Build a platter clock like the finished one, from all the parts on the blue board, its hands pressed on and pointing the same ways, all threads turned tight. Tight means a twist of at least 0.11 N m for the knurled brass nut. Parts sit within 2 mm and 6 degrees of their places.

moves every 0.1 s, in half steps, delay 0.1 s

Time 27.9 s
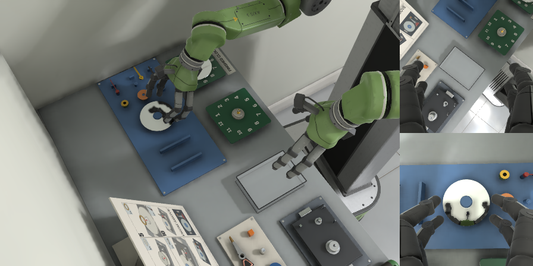C561 R473750410455585471446500584076t518454646i518546647m482546647r482453646e566704470 L549711364460591514536502593126t518574647i518426647m482426647r482574647e623700392

R485506491523500466500
R480508488529500457500
R480508486530500453500
R482508488527500456500
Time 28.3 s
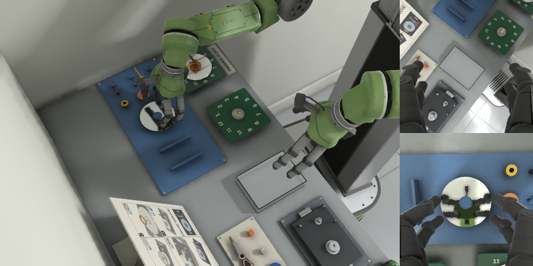C561 R470752408480597487446500584076t518454646i518546647m482546647r482453646e550698460 L549711365460591513536502593126t518574647i518426647m482426647r482574647e623700392

R489512494520500469500
R496516497511500484500
R502512500503500493500
R504504503500500498500
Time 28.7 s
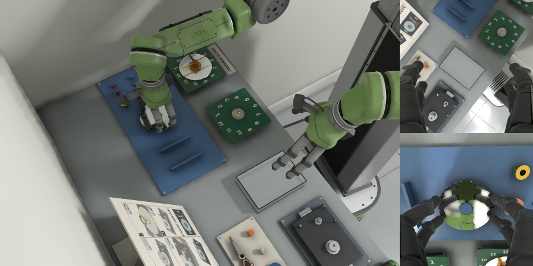C561 R468755407500600500446500584076t518454646i518546647m482546647r482453646e534689449 L548711364461591514536502593126t518574647i518426647m482426647r482574647e624700392

R504502503
hold
Rt500503500i500497500m500497500r500503500
Rt500506500i500495500m500495500r500505500
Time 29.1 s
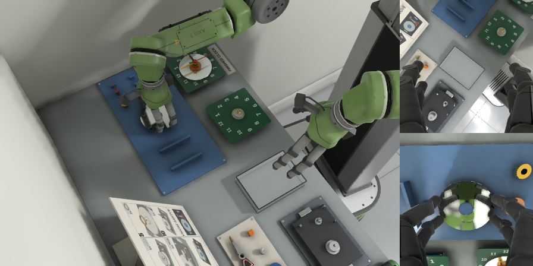C561 R468755407500600500446500584077t518454646i518546647m482546647r482453646e533689449 L549711365460591514536502593126t518574647i518426647m482426647r482574647e624700392

Rr500506500
Rt500505500i500495500m500495500
Rt500504500i500495500m500495500r500501500
Ri500495500m500495500
Ri500496500m500496500r500504500
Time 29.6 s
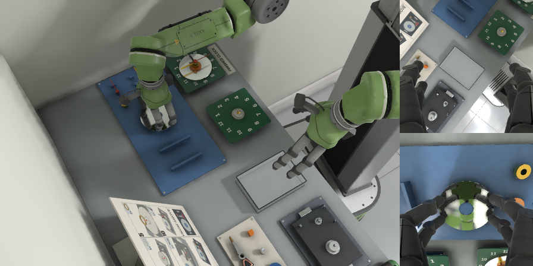C561 R468755407500600500446500584067t518459647i518542647m482543647r482456646e533689449 L549711364460591514536502593126t518574647i518426647m482426647r482574647e624700392

Rt500506500i500491500m500490500r500510500
Rt500510499i500485499m500485499r500516499
hold
R502502502i500485498
R502496502
R502488502
R502476500m500485498
R502468500
